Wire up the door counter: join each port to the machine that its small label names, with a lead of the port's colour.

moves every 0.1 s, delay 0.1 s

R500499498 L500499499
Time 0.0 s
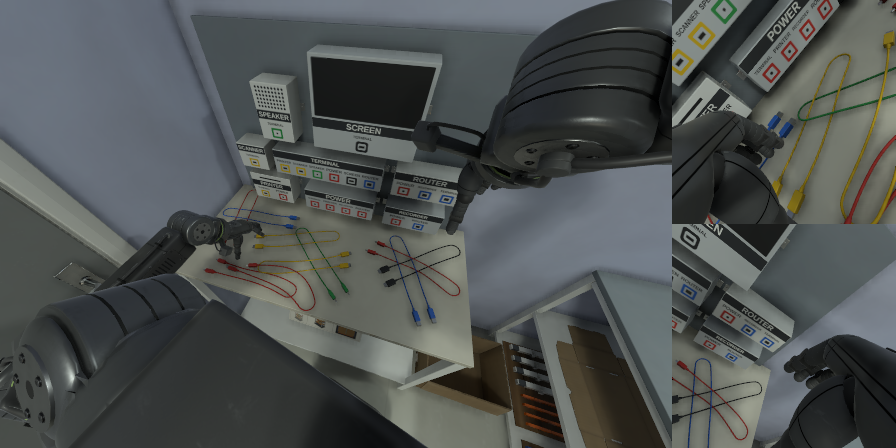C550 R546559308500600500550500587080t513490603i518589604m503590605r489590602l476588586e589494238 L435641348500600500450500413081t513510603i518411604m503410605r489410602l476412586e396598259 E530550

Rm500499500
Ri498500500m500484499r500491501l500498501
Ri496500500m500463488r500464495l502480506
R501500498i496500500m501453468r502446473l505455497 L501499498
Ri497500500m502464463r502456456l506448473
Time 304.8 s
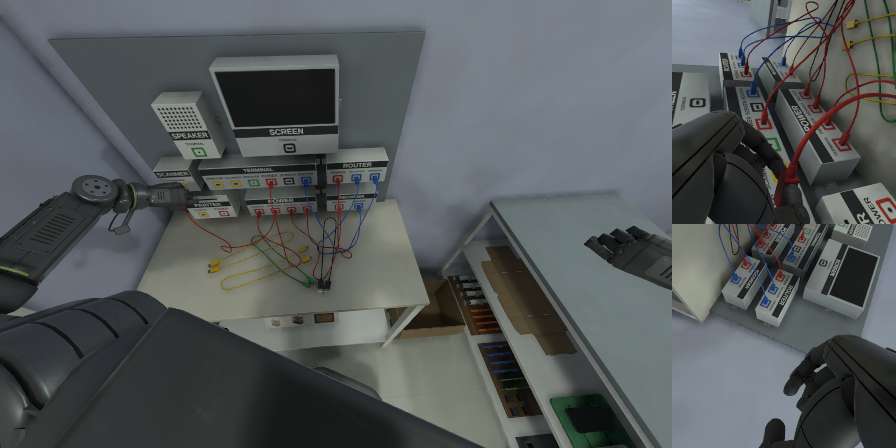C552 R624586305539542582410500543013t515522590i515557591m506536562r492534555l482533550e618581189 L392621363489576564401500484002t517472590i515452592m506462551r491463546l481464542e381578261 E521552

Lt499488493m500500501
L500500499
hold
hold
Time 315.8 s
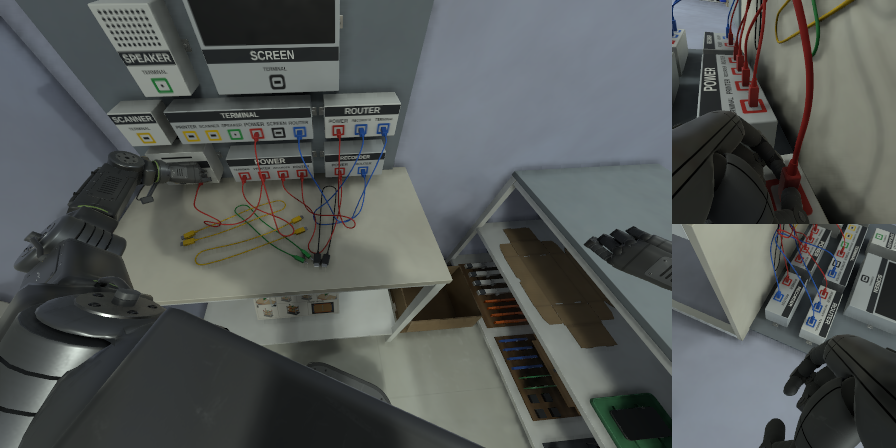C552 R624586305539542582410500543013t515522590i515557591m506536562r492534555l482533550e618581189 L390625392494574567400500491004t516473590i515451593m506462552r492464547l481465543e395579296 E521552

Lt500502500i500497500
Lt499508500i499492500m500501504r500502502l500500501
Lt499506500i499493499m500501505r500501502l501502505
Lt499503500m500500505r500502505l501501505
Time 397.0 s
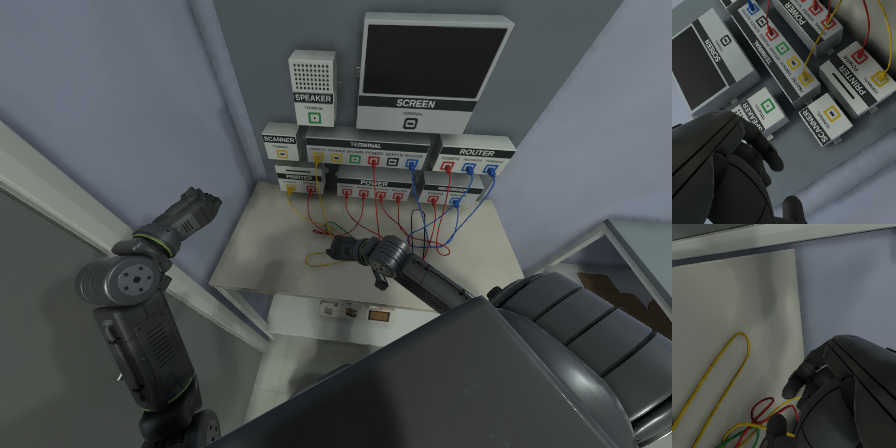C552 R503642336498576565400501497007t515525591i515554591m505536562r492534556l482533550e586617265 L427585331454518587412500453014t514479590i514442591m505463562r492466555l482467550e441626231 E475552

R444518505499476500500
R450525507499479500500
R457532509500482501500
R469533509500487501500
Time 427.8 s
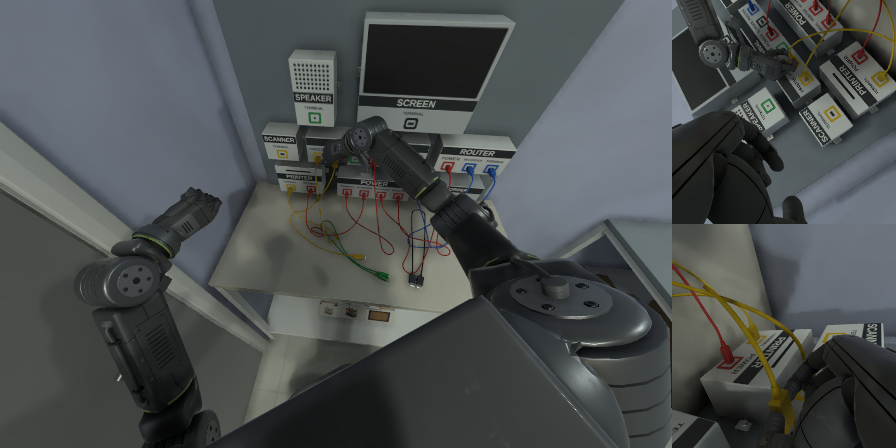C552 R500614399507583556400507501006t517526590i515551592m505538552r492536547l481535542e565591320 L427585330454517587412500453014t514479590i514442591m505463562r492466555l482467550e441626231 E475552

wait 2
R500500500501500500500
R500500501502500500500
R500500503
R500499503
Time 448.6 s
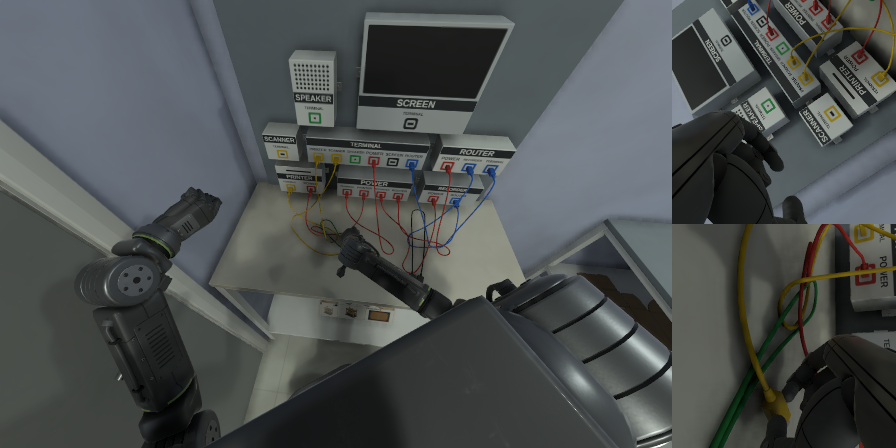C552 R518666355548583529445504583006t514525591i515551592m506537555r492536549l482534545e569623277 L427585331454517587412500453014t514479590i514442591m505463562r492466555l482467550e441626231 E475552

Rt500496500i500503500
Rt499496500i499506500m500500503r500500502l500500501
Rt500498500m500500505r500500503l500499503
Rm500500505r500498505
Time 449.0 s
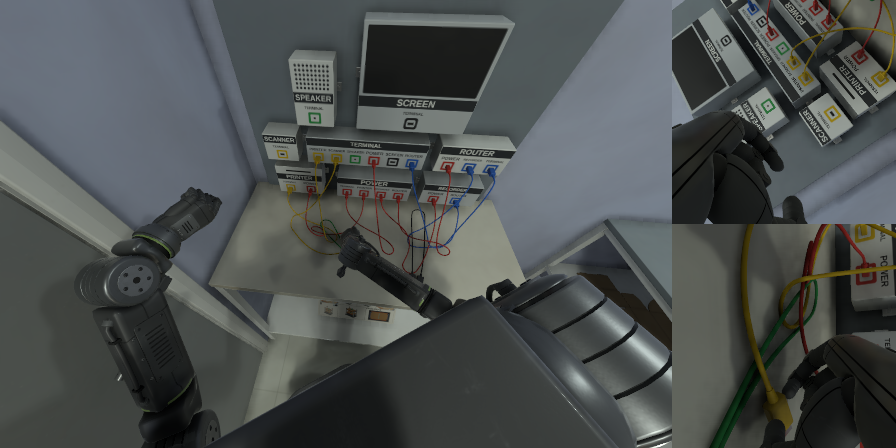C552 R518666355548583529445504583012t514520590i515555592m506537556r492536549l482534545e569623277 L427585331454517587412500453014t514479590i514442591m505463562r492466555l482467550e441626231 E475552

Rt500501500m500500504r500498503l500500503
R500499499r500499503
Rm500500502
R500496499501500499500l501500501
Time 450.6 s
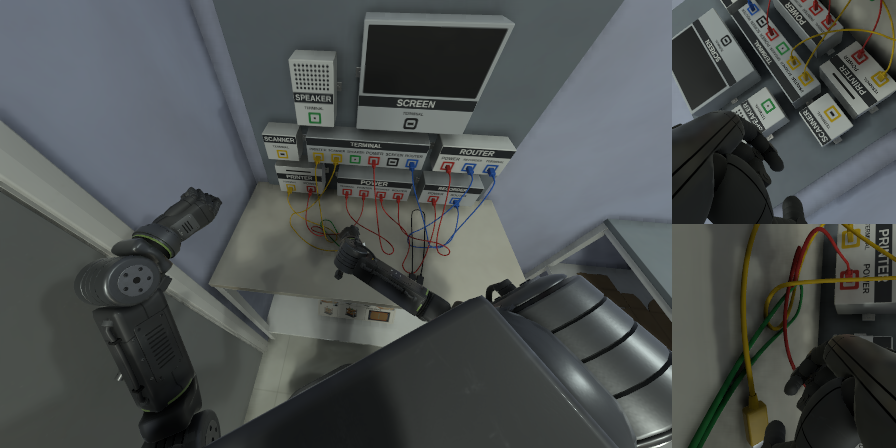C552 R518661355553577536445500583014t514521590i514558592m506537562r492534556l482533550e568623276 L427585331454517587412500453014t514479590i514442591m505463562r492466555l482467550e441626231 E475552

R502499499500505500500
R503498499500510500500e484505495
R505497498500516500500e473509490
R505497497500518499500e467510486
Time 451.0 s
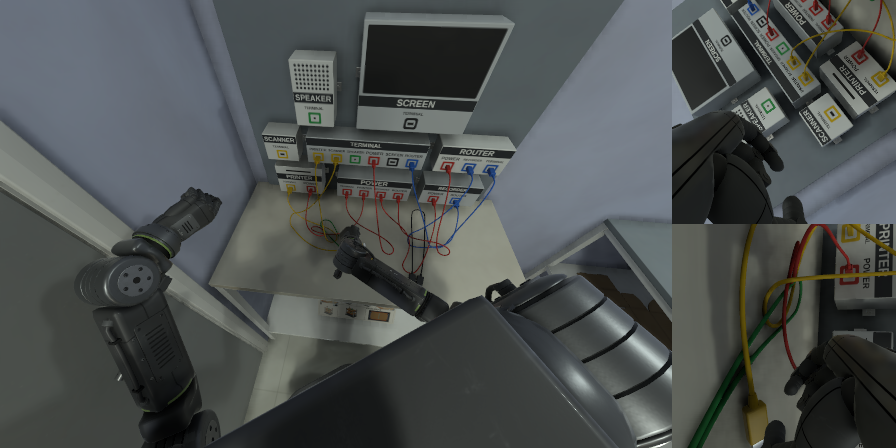C552 R518661355555577533449500586014t514521590i514558592m506537562r492534556l482533550e566624275 L427585331454517587412500453014t514479590i514442591m505463562r492466555l482467550e441626231 E475552

R505498497500517499500e468509488
R504498498500514499500e474506491
Re484503495
R501499499501504500500
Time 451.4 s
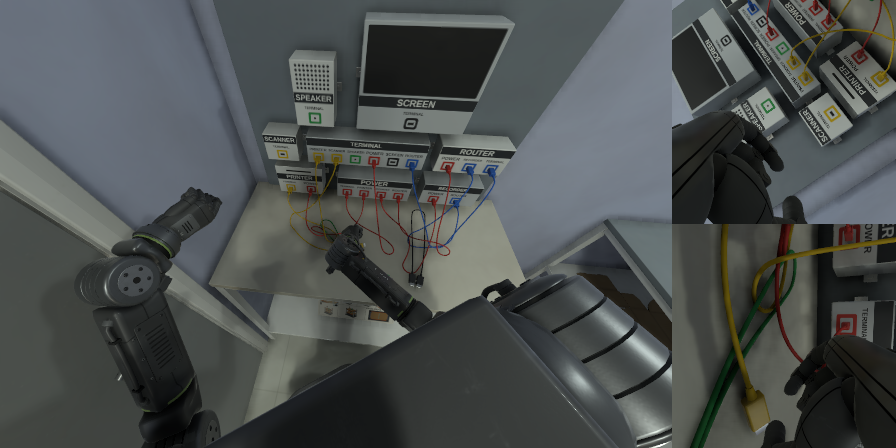C552 R521660354561577521467500594014t514521590i514558592m506537562r492534556l482533550e556627271 L427585331454517587412500453014t514479590i514442591m505463562r492466555l482467550e441626231 E475552

hold
hold
hold
R501501496503500501500
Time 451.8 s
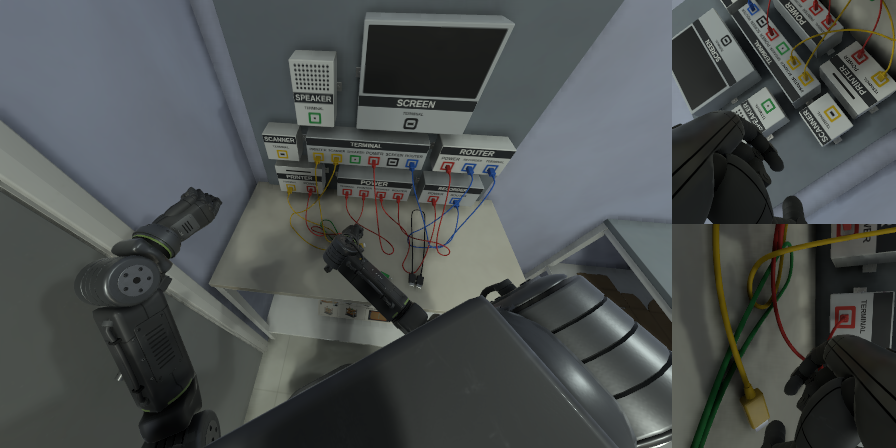C552 R521660354561576519471500596014t514521590i514558592m506537562r492534556l482533550e554627270 L427585331454517587412500453014t514479590i514442591m505463562r492466555l482467550e441626231 E475552

R501503494507501502500
R502504492510501503500
R502505492511501503500
R502504493509501503500
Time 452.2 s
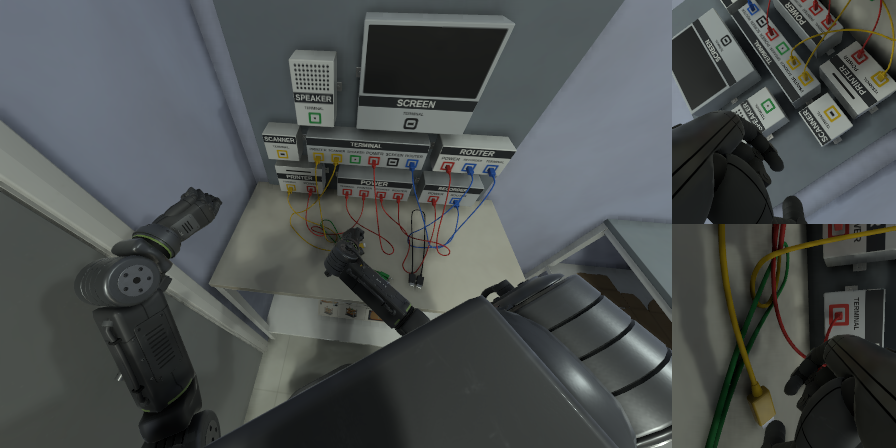C552 R521661352560576525471491595014t514521590i514558592m506537562r492534556l482533550e555627267 L427585331454517587412500453014t514479590i514442591m505463562r492466555l482467550e441626231 E475552

R501503495506501502500
R501504497
R500507499502500500500
R500508501
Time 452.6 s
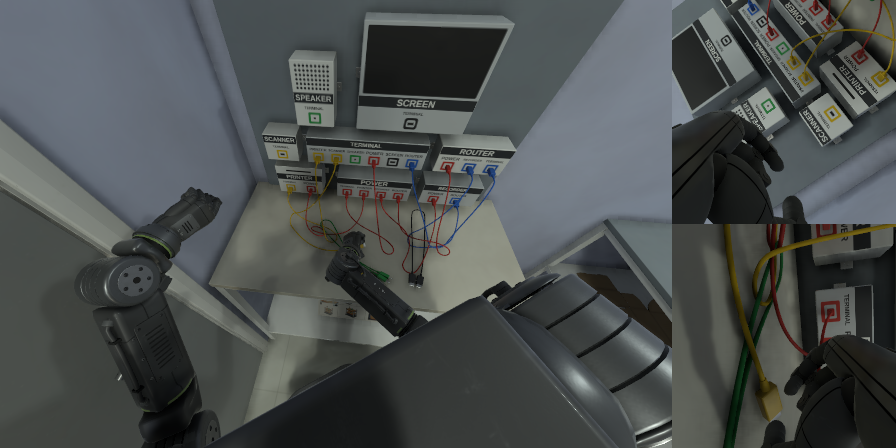C552 R521663351558576530473484595014t514521590i514558592m506537562r492534556l482533550e557628264 L427585331454517587412500453014t514479590i514442591m505463562r492466555l482467550e441626231 E475552

R499508503
hold
hold
hold
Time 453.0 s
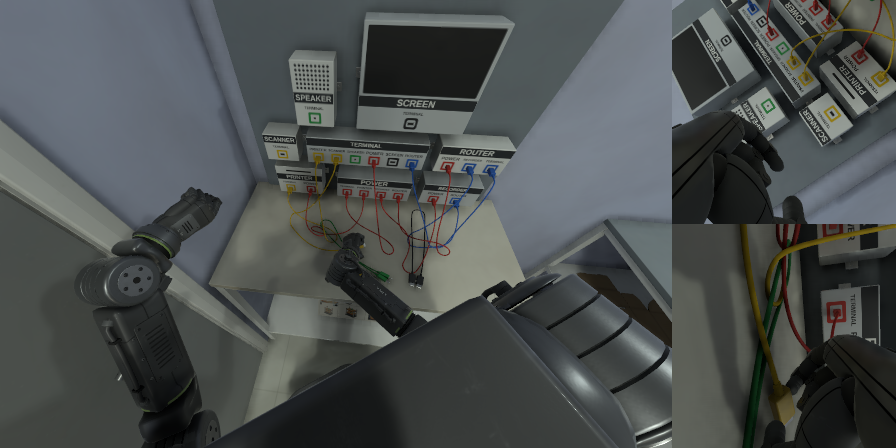C552 R521666352559575530473483595014t514521590i514558592m506537562r492534556l482533550e556628265 L427585331454517587412500453014t514479590i514442591m505463562r492466555l482467550e441626231 E475552

hold
Rt501505500i501495500
hold
Ri500495500
Rt500502500i500495500
Ri500499500
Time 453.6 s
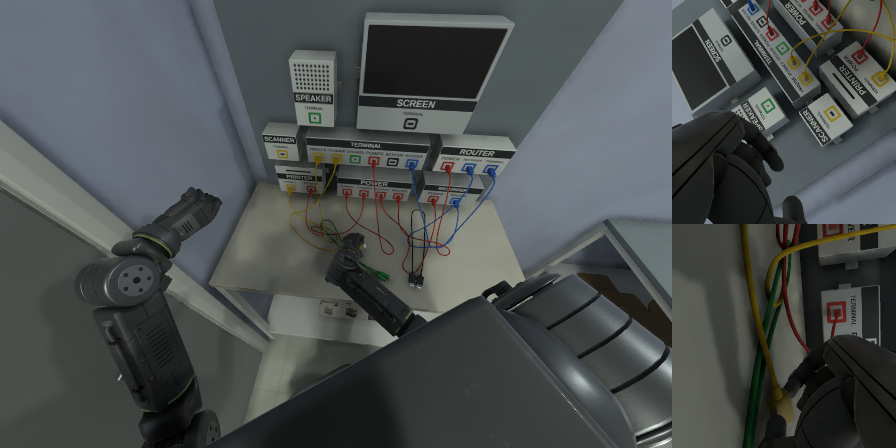C552 R521666352558575530473483595008t515525591i515554592m506537562r492534556l482533550e556628265 L427585331454517587412500453014t514479590i514442591m505463562r492466555l482467550e441626231 E475552

Rt499498499i500498499
Rt500501499i501497498m500500498r500500498l500500498
Rm500500497
Rt501504499i501496499r500500497
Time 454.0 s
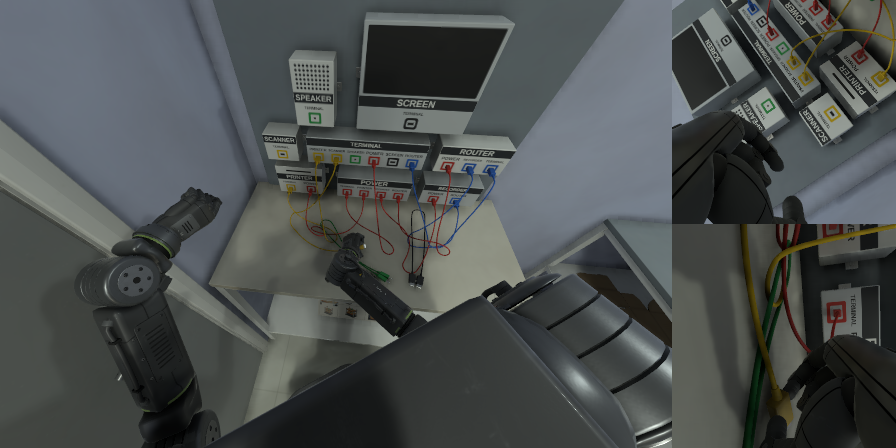C552 R521666352558575530473483595008t514524590i515552591m506537562r492534555l482533550e556628265 L427585331454517587412500453014t514479590i514442591m505463562r492466555l482467550e441626231 E475552

Rm500500497l501500498
Ri500496499m500500497r500500498
Rt500504499i500495498r500500498l501500498
Rt501504499m500500497r500500498l500500498
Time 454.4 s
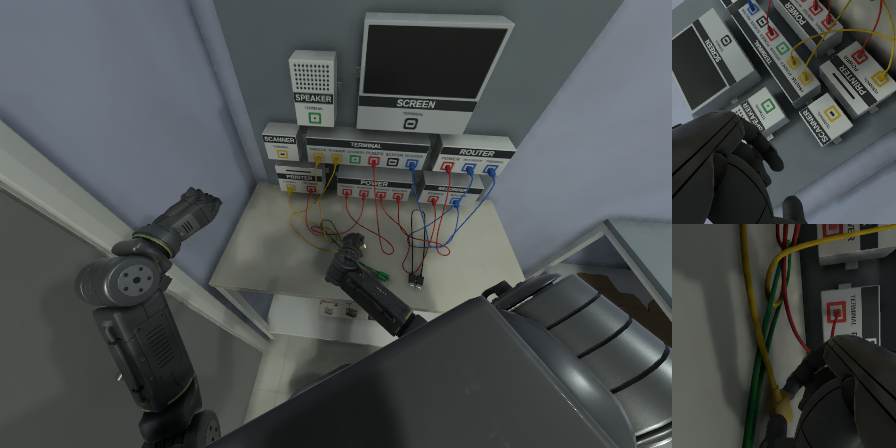C552 R521666352558575530473483595007t515525590i515552592m506537558r492534552l483533547e556628265 L427585331454517587412500453014t514479590i514442591m505463562r492466555l482467550e441626231 E475552

Ri501495498r500500498
R500500500498500500500
R500501501494500499500
R500502502491500498500m500501499r500501499l500501499
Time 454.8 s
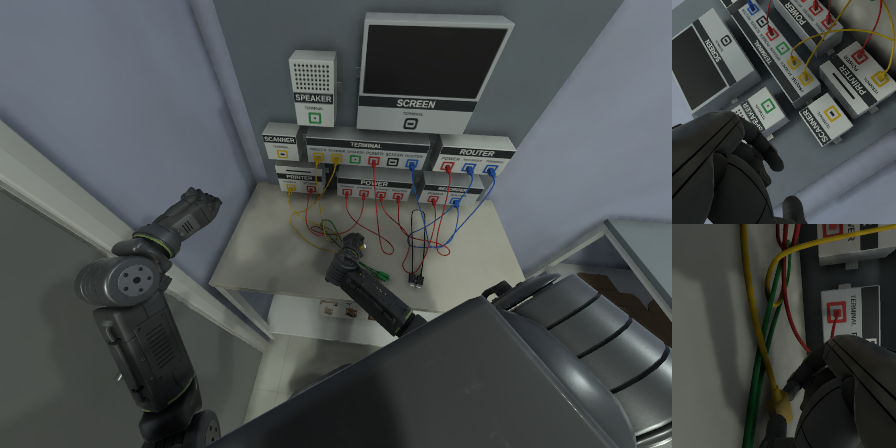C552 R521666352558575530473484595007t515525590i515552592m506537555r492533550l482533545e556628265 L427585331454517587412500453014t514479590i514442591m505463562r492466555l482467550e441626231 E475552

R500503503489500497500
R500503502490500497500
R500502502492500498500t501503499i501496498r500501499l500501499
Rt501502500i500498499m500500501l500501500
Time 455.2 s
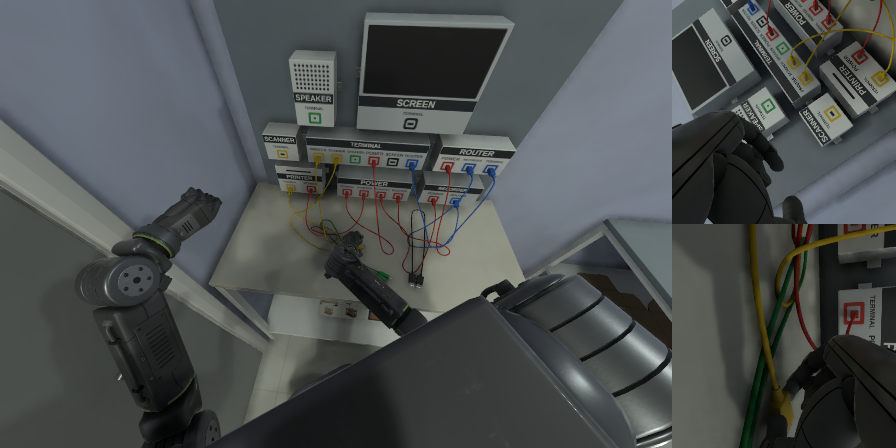C552 R521667353561577521472496596006t514525590i515551592m506538554r492534549l482534545e554628268 L427585331454517587412500453014t514479590i514442591m505463562r492466555l482467550e441626231 E475552

R500501500498500499500m500499502r500500501l500500501
hold
hold
Rt501503499i501497499
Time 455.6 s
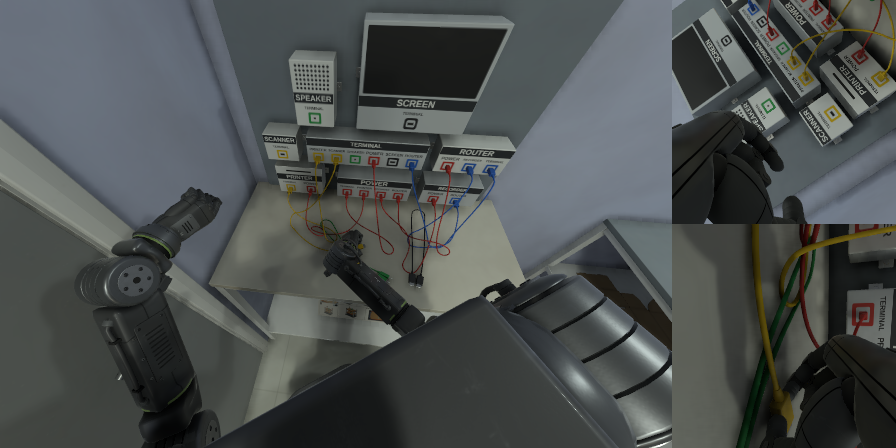C552 R521667353562577518472500596006t515525590i515551592m506537556r492535550l482534545e553627270 L427585331454517587412500453014t514479590i514442591m505463562r492466555l482467550e441626232 E475552

Rr499501499
Rt502511495i502490495r499500500
Rt503519490i504483489
Rt504526483i506477482m500501499r500500499l500500499
Ri506477482m500501498r500501498l500501498
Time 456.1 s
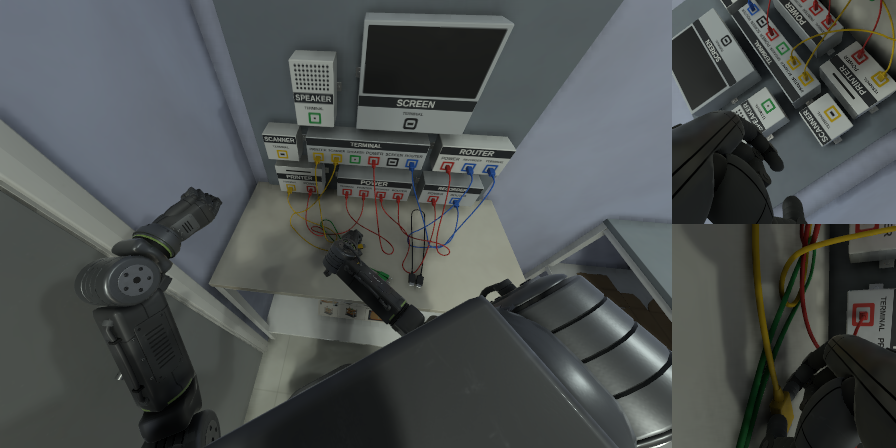C552 R521667353562577518472500596006t515525590i515551591m506537556r491535550l482534545e553627270 L427585331454517587412500453014t514479590i514442591m505463562r492466555l482467550e441626232 E475552

Rt504527483i506476482
Ri506476481m500500498r500501498
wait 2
R500486499500499500500
R499472499500496501500
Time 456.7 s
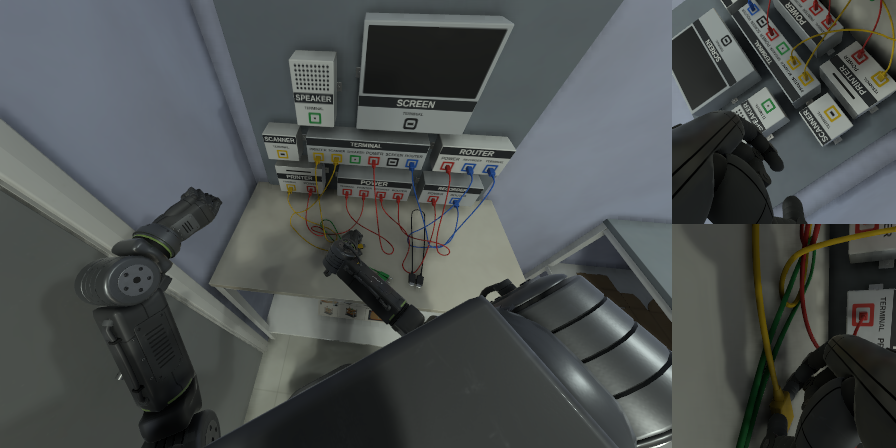C552 R521667353562577518472500596005t515526591i515551592m506537553r491536547l481535543e553627270 L427585331454517587412500453014t514479590i514442591m505463562r492466555l482467550e441626232 E475552

R494460498500488502500t504524484i506476482m500501499l500500499
R489457497499478502500t503520487i505480485r500501499e515499496
R480458496499471502500t503522485i505478483e512499497
R473460498499468502500t504525483i506476481e505499499
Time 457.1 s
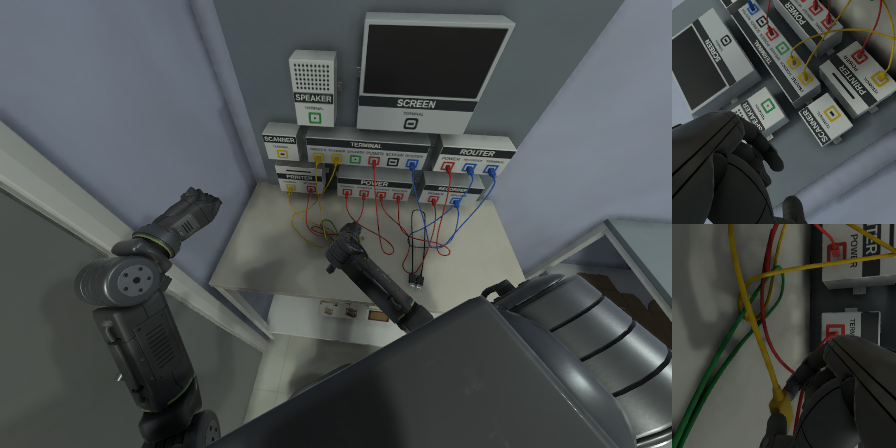C552 R518654353556578527456501590006t515526591i515551592m506538552r491536547l481535543e556627269 L427585331454517587412500453014t514479590i514442591m505463562r492466555l482467550e441626231 E475552

R465462500500467501500t504526482i506475480e503498510
R460464502500467501500
R458465502500467500500
R458465503500467500500
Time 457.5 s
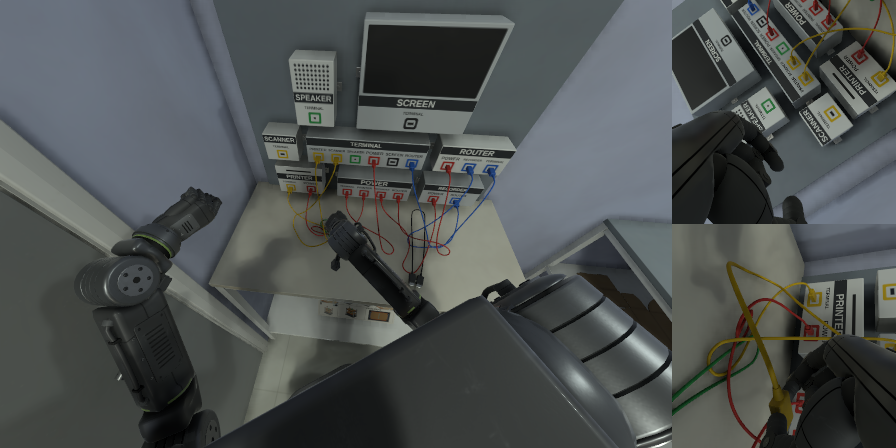C552 R505641354541579546425501566006t515527591i515551592m506538552r491537546l481535542e558626271 L427585331454517587412500453014t514479590i514442591m505463562r492466555l482467550e441626231 E475552

R458465503500467500500e508484544
R458465504500467501500e505481547
R456465507500468501500
R454466514500471501500
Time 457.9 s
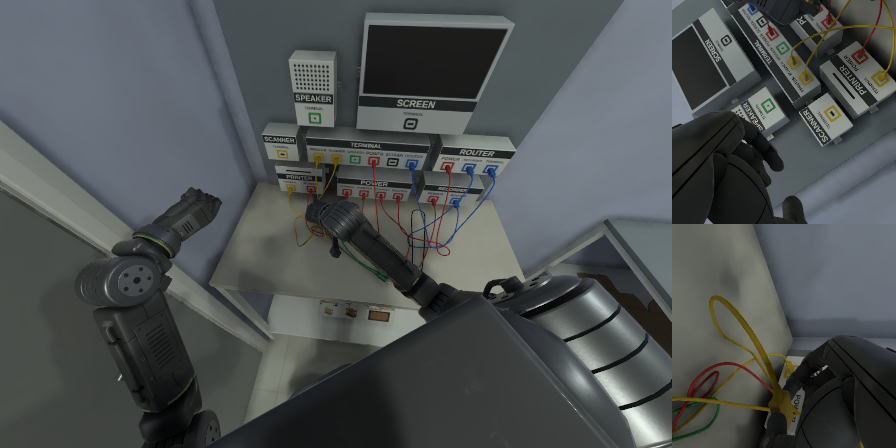C552 R489629355520579559405501531006t515527591i515551592m506538552r491537546l481535542e560622285 L427585331454517587412500453014t514479590i514442591m505463562r492466555l482467550e441626231 E475552

R453470526500478501500
R454475537500486501500
R457481546501494500500
R459484551502500500500
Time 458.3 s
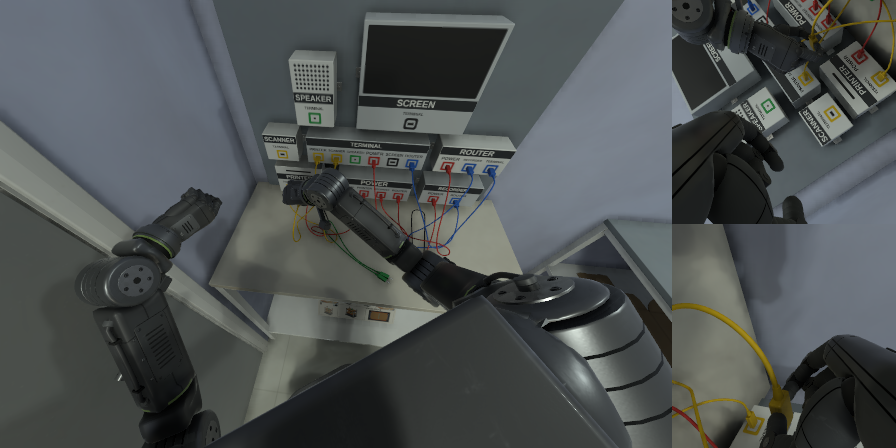C552 R473619365504578562400501506006t515527591i515551592m506538552r491537546l481535542e552615301 L427585330454517587412500453014t514479590i514442591m505463562r492466555l482467550e441626231 E475552

R461486553502503500500
R462488554502504500500e457463531
R469492556502503499500e463455533
R477496558502502497500e465451530
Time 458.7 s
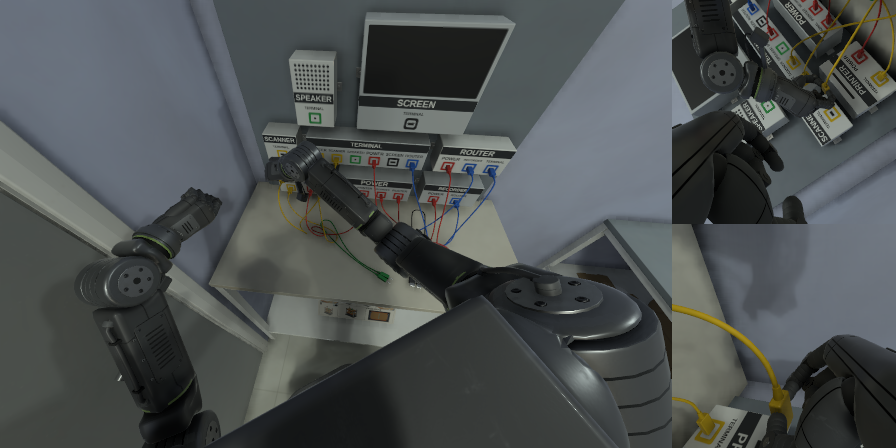C552 R459614384506577563400501509006t515527591i515551592m506538552r491537546l481535542e537604312 L427585330454517587412500453014t514479590i514442591m505463562r492466555l482467550e441626231 E475552

R488500553501500496500
R496502543501499496500
R501502525500499497500
hold
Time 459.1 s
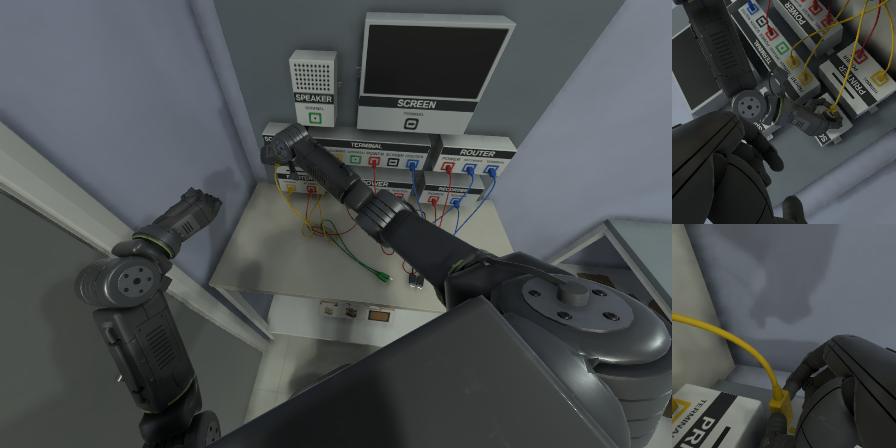C552 R454615401510576564400506508006t515527591i515551592m506538552r491537546l481535542e526589321 L427585330454518587412500453014t514479590i514442591m505463562r492466555l482467550e441626230 E475552

R502500502
Rt503522486i505478483
Rt503518489i504481487m500500499r500500499l500501499
Rt502513493i503485491
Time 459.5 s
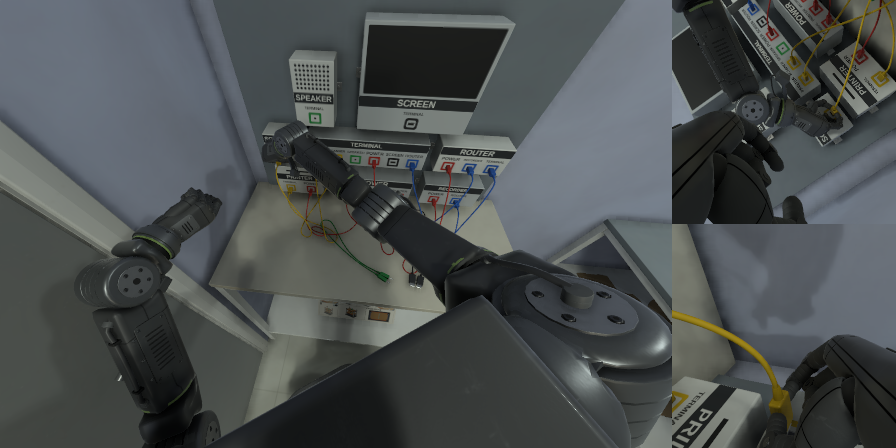C552 R454615403510576564401507508006t515526591i515551592m506538552r491537546l481535542e524586322 L427585330454517587412500453014t514479590i514442591m505463562r492466555l482467550e441626231 E475552

R500498502t502512494i503486492l501500500
R500498505
R500498506
R501499505
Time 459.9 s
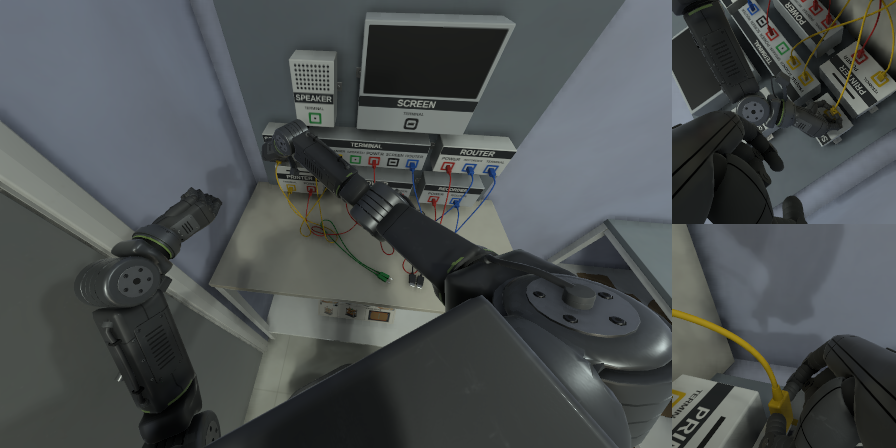C552 R454615405510576564401507508006t515526591i515551592m506538551r492537546l482535542e523585322 L427585330454517587412500453014t514479590i514442591m505463562r492466555l482467550e441626231 E475552

R501498503
R502498502
R503499501t501515493i503486491m500500501r500500501l500500501
R504500500
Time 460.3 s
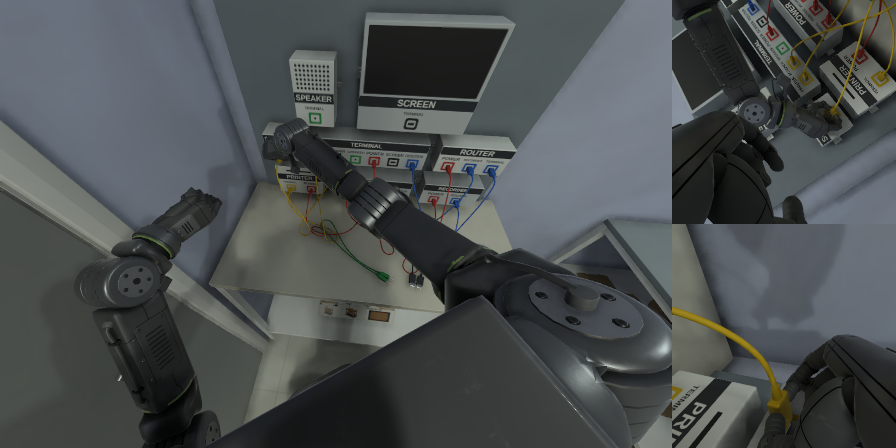C552 R454614406510576564401507508006t516526591i515551592m506538551r492537546l482535542e522583323 L427585330454517587412500453014t514479590i514442591m505463562r492466555l482467550e441626231 E475552

R505500499t501514493
R505500499t501516492i503485490
R506499499t502518490i503482488
R506499500t502521488i504480485
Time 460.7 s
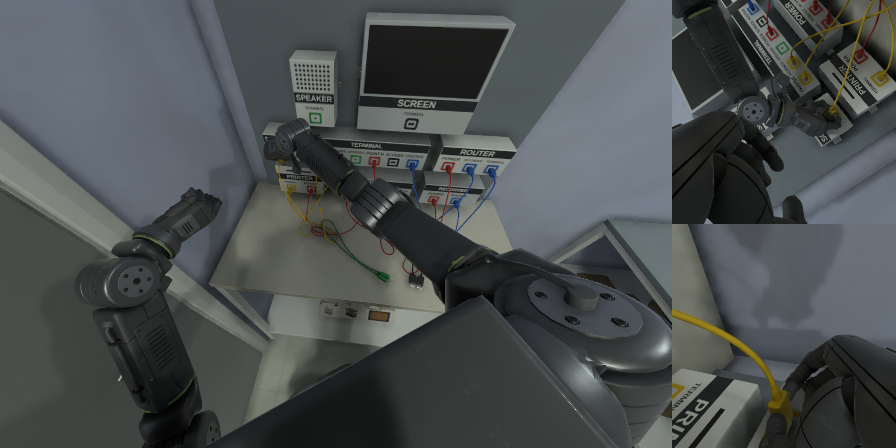C552 R456615406510576564401507508006t515526591i515551592m506538552r492537547l481535543e523583323 L427585330454517587412500453014t514479590i514442591m505463562r492466555l482467550e441626231 E475552

Rt503523486i505478483
R504499501t504525484i505476481
R502499502500500501500t505526482i506476479
R500499503500499502500
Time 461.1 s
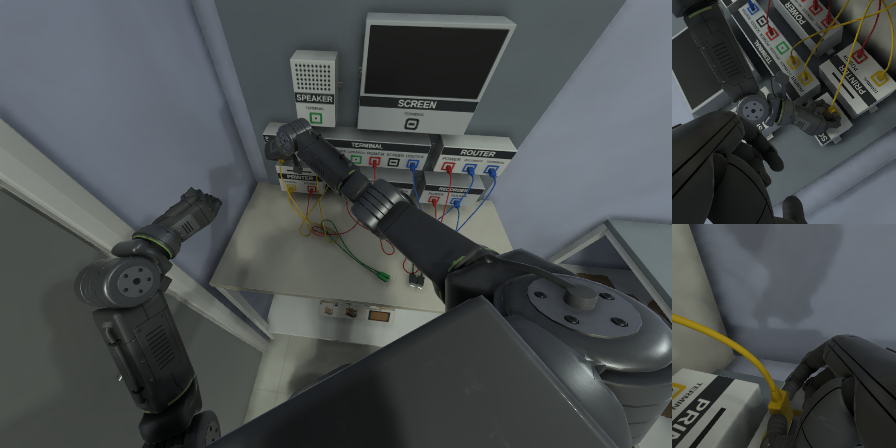C552 R456615406510576564401507508006t515526591i515551592m506538552r492537547l481535543e524584323 L428585330454517587412500453014t514479590i514442591m505463562r492466555l482467550e442626231 E475552

R500499504
hold
R501500502
hold
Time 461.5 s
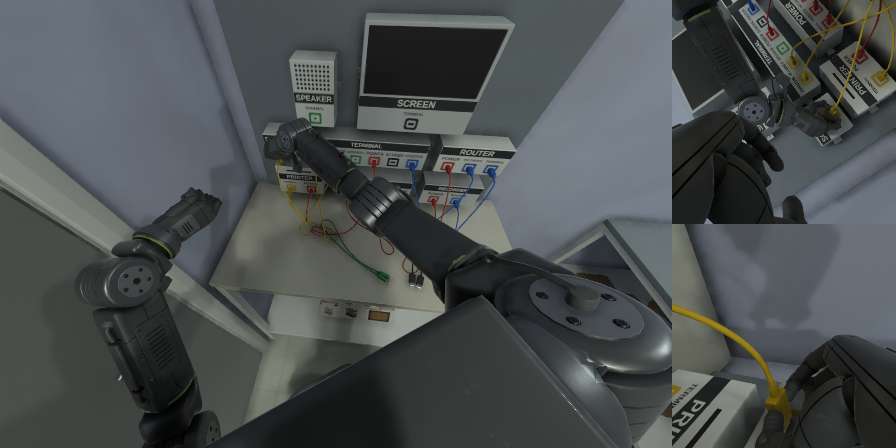C552 R455614407508577564400505507005t518526591i515551592m506538552r492537547l481535543e522582323 L427585330454517587412500453014t514479590i514442591m505463562r492466555l482467550e441626231 E475552

hold
hold
Rt500525483
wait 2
R502499500503500500500
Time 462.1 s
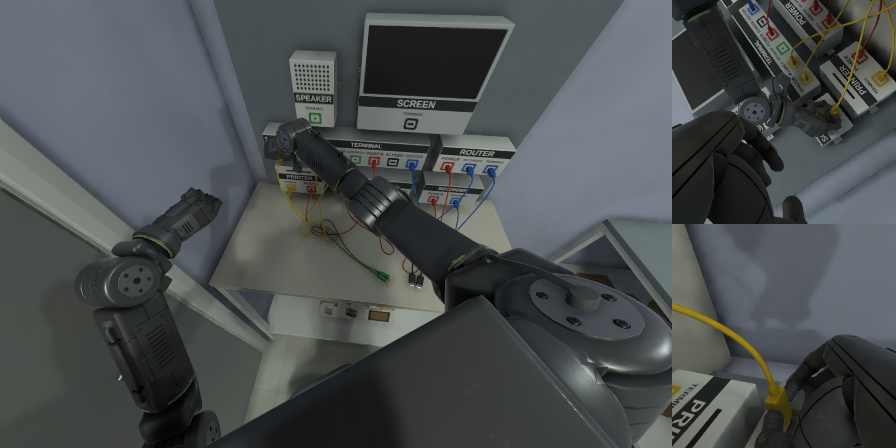C552 R455615408508577564400505507005t518526591i515551592m506538552r492537547l481535543e522582323 L427585330454517587412500453014t514479590i514442591m505463562r492466555l482467550e441626231 E475552

R501499500506500500500
hold
R502499501503500500500
R502498502
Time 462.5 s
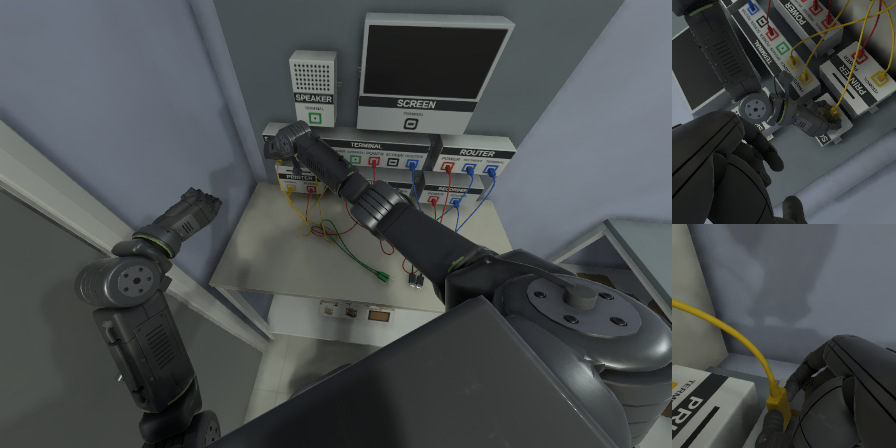C552 R455614407509573567400505507005t518526591i515551592m506538552r492537547l481535543e523584322 L427585330454517587412500453014t514479590i514442591m505463562r492466555l482467550e441626231 E475552

R502498504
R502498505
R502499506
R503500507
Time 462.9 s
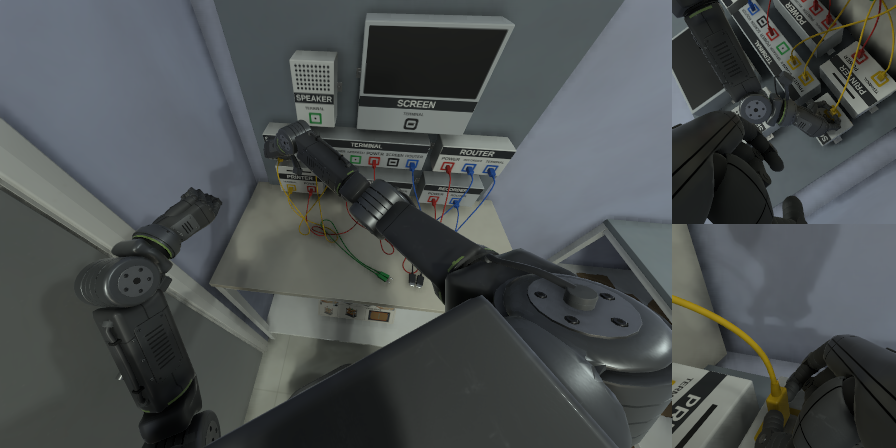C552 R455614409509573568400505507005t518526591i515551592m506538552r492537547l481535543e523584323 L427585331454517587412500453014t514479590i514442591m505463562r492466555l482467550e441626231 E475552

R503500507
R502500505
hold
hold
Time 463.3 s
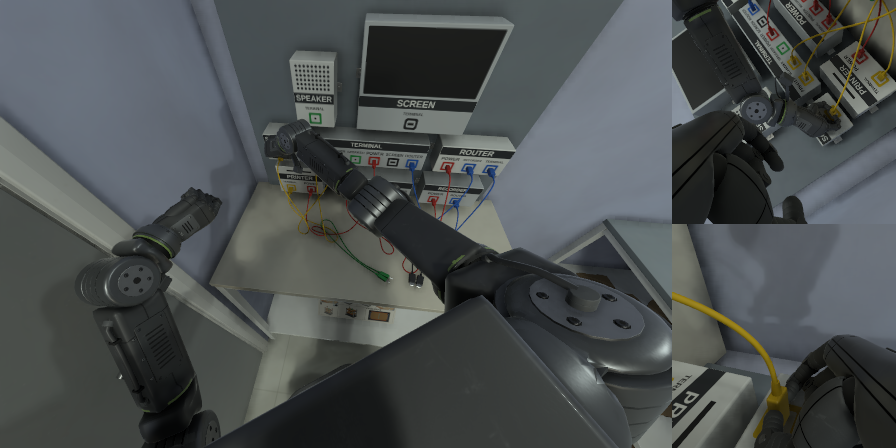C552 R455614410509573568400505507006t518526591i515551592m506538552r492537547l481535543e522582324 L427585331454517587412500453014t514479590i514442591m505463562r492466555l482467550e441626232 E475552

hold
R502500505501500500500t499525482
R502500505502500500500
R502500506
R503500506
hold
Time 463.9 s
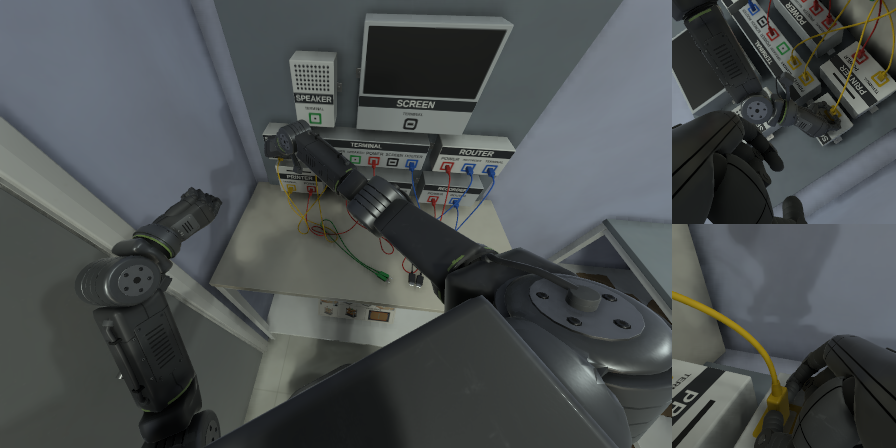C552 R455614410509572569400505507006t518526590i515551591m506538552r492537547l481535543e521582324 L427585331454517587412500453014t514479590i514442591m505463562r492466555l482467550e441626232 E475552

hold
R502499503t500526482i506476481
R501499500
R500499498
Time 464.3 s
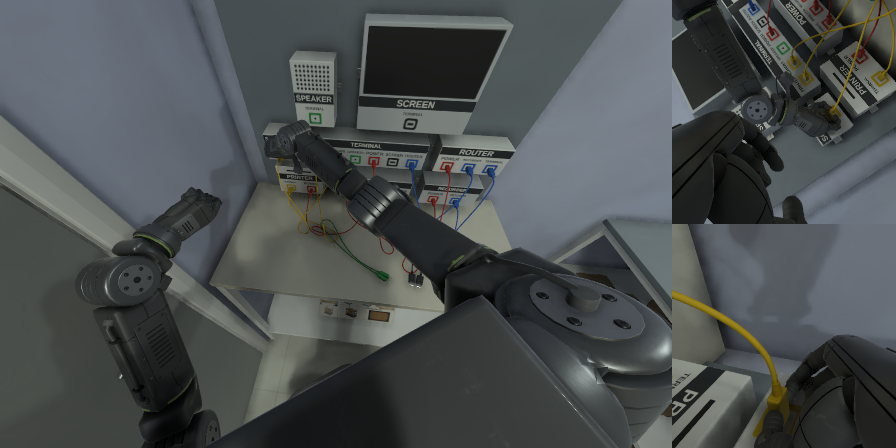C552 R455614410509572569400505507006t518526590i515551591m506538552r492537547l481535543e521582324 L427585331454517587412500453014t514479590i514442591m505463562r492466555l482467550e441626232 E475552

hold
hold
hold
hold
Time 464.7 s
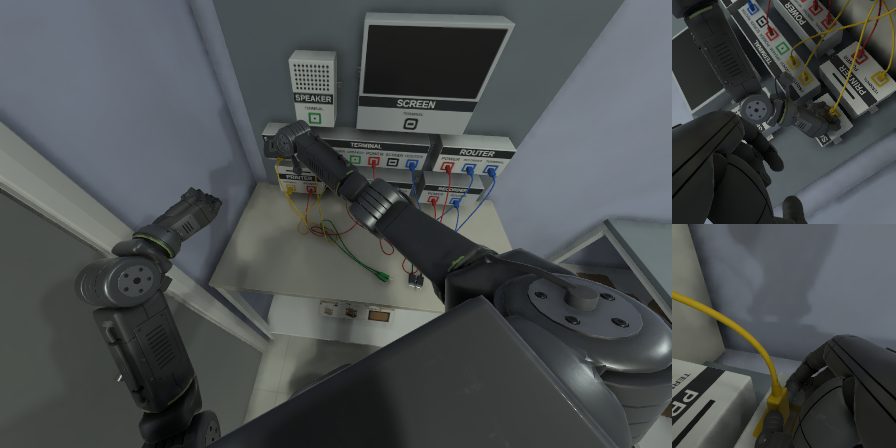C552 R455614409509572569400505507006t518526591i515551592m506538552r492537547l481535543e522583323 L427585330454517587412500453014t514479590i514442591m505463562r492466555l482467550e441626231 E475552

hold
Rt500521488i504480487
Rt500508496i502492496
Rt500499500i500501500
hold
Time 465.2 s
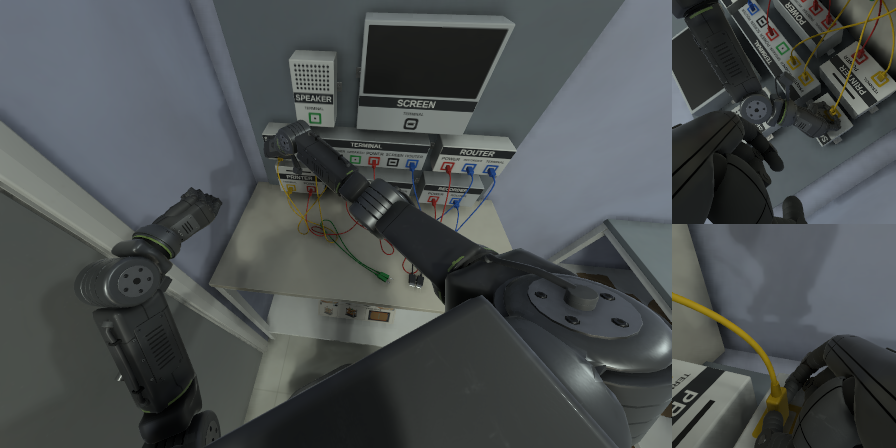C552 R455614409509572569400505507006t518525591i516551592m506538552r492537547l481535543e522583323 L427585330454517587412500453014t514479590i514442591m505463562r492466555l482467550e441626231 E475552

Rt500498500i499502500
Rt500497500i499503500
Rt499494500i499506500m500499501r500499501l500499501
R501499498t497495500i499506500m500499505r500500503l500500502
Rt497498500m500498506r500499504l500499503
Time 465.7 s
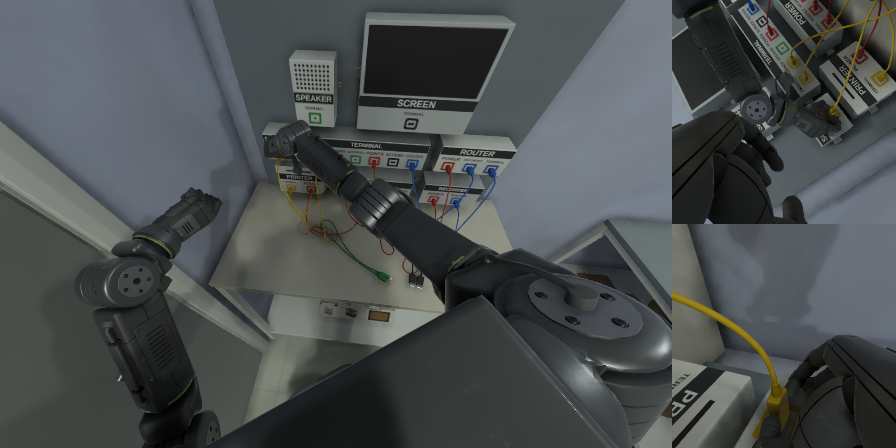C552 R455614409509572569400505507014t518520591i514556592m506538553r492536547l481535543e522583322 L427585330454517587412500453014t514479590i514442591m505463562r492466555l482467550e441626231 E475552

Rt497501500m500499506r500497504l501498505
Rm500500505r500498505
Rr500500503l500500502
R500498497m500500503r500501503l500500501
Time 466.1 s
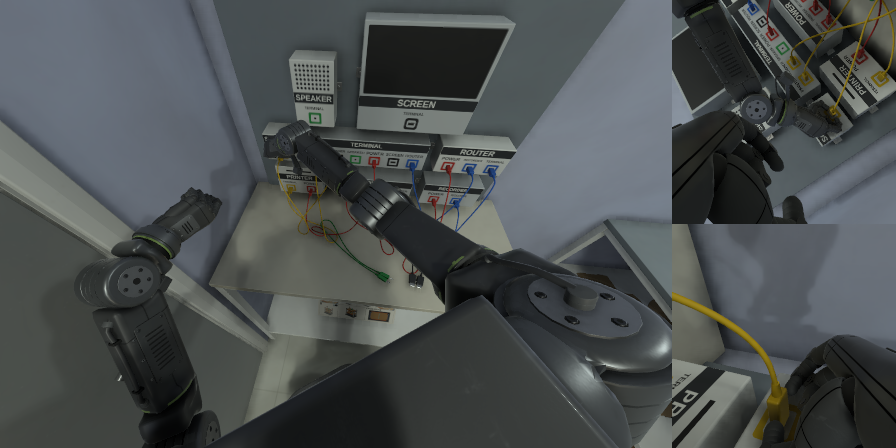C552 R455614409509572569400505507015t514520591i514559592m506537560r492534553l482533548e523583322 L427585330454517587412500453014t514479590i514442591m505463562r492466555l482467550e441626231 E475552

R500491492r500500502l500500501
R499483485
R499477474
R499475463498500500500l501500501
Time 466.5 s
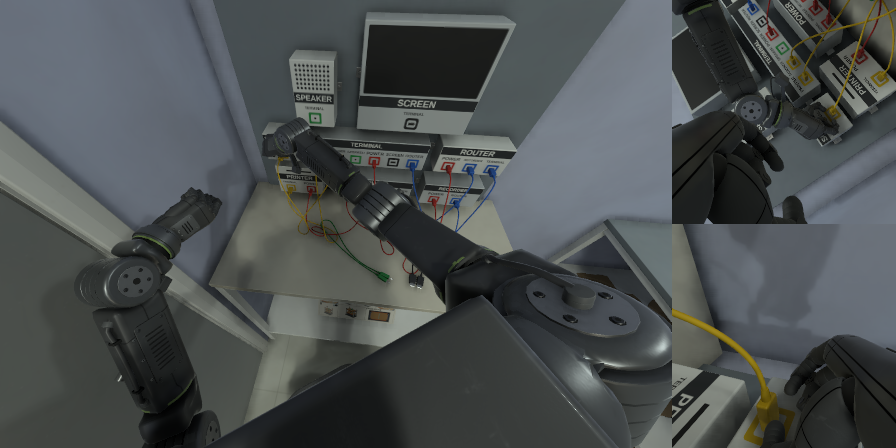C552 R455611406509572569400505507014t514520591i514559592m506536563r492534555l482533549e524585322 L427585330454517587412500453014t514479590i514442591m505463562r492466555l482467550e441626230 E475552

R508478454492500501500
R520482450484501503500
R534487451477501504500e534511501
R542491453472502505500e544502506
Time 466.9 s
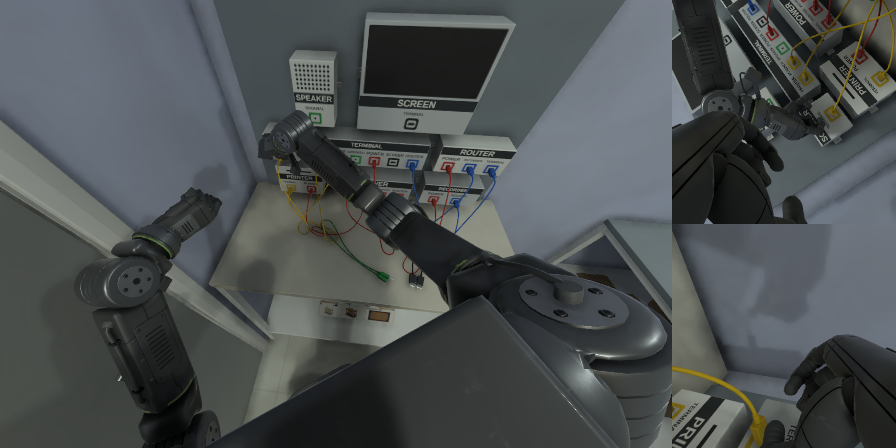C552 R458604390507579561400504507014t514521591i514559592m506536563r492534555l482533550e532591321 L427585330454517587412500453014t514479590i514442591m505463562r492466555l482467550e441626231 E475552

R548496457471504506500e555495508
R551501459472507507500e562492505
R553508463475512509500e570493498
R554513465478517510500e575491491
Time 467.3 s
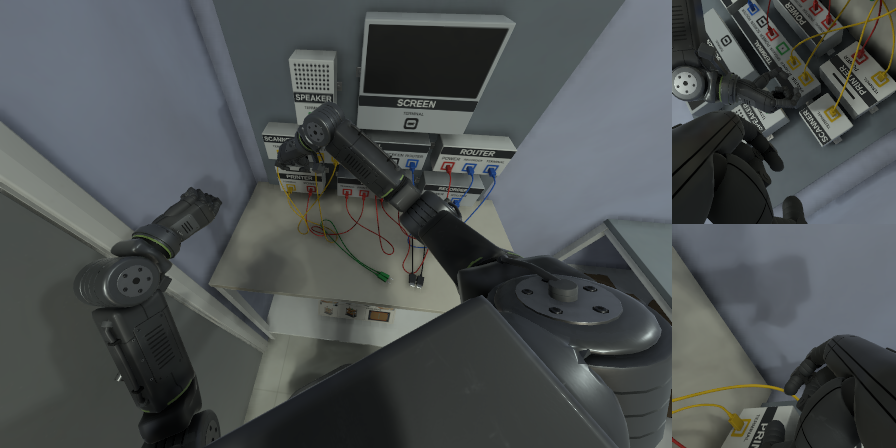C552 R474603375503595532401499513014t514521591i514559592m506536563r492534555l482533550e549591322 L427585330454517587412500453014t514479590i514442591m505463562r492466555l482467550e441626231 E475552

R555519468482522511500e576494481
R556522470484526511500e571498472
R556524472486527511500
R556525473486528511500
